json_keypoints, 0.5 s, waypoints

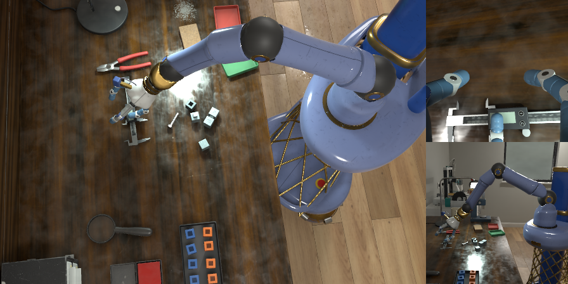R 470 -527 55, 59 -38 -72, -81 -31 -50, 74, tips 0 -47 146, 40 23 147, -37 21 147. Camera 739 -35 1363, -27 -15 -95, -62 78 5
{"arm": {"points": [399.8, -481.4, 140.5, 508.2, -512.4, 78.1, 431.8, -541.3, 31.0], "thumb": [0.0, -46.7, 146.4], "index": [39.9, 23.0, 146.6], "middle": [-37.0, 21.3, 146.5]}}

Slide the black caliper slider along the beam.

{"arm": {"points": [393.6, -471.8, 159.8, 498.4, -503.9, 95.5, 431.3, -527.7, 52.1], "thumb": [0.0, -37.7, 139.9], "index": [31.8, 18.4, 138.1], "middle": [-34.2, 20.4, 139.5]}}
